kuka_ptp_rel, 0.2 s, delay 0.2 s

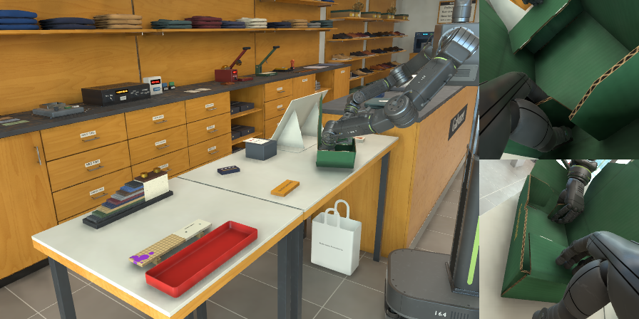R joints 42 44 -73 90 85 -36 -41, 467 -110 884, 1 11 -99, 35 93 11, 62, tips 12 3 105, 17 75 105, 4 79 105, -10 76 102, -24 77 91. L joints 34 27 -52 61 82 -51 -68, 516 130 815, 2 -3 -100, -28 96 -3, 0, tips 11 -31 104, 17 -41 105, 3 -42 104, -10 -41 102, -23 -40 91. Torso joints 861. Base. Camera 298 1811 1372, 34 -89 -31, -94 -35 -3

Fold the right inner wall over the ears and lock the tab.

R: PTP_REL {A1 2.49, A2 -6.22, A3 -1.87, A4 -7.25, A5 -0.25, A6 -5.57, A7 -4.75}
R: GRIP(61.1)
L: PTP_REL {A1 -0.02, A2 0.03, A3 -0.02, A4 0.09, A5 -0.04, A6 0.02, A7 0.07}
L: GRIP(0.2)
